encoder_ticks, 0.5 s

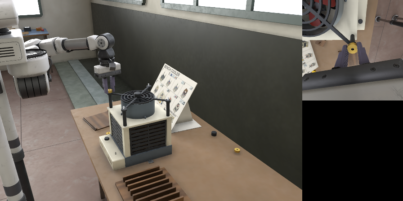R joints -90 95 76 133 77 97 33, 555 134 288, 0 0 -100, -98 -22 0, 23. Torso joints 690. Base. Camera 248 -990 725, 38 83 -40, 90 -43 -2
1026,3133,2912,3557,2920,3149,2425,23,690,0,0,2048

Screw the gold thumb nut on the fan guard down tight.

1027,3121,2908,3559,2925,3158,3143,14,690,0,0,2048
